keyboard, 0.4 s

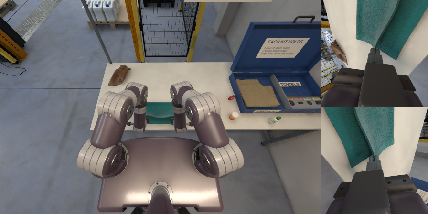R 119 905 397, 0 76 66, -1 -66 76, 2. L -127 906 403, 0 74 67, 0 67 -74, 3. Base. Head 0 62. Camera 1754, 0 88 47, 100 0 0

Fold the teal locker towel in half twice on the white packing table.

R> f14 s21 i3 x2 L> f15 s21 i3 x3
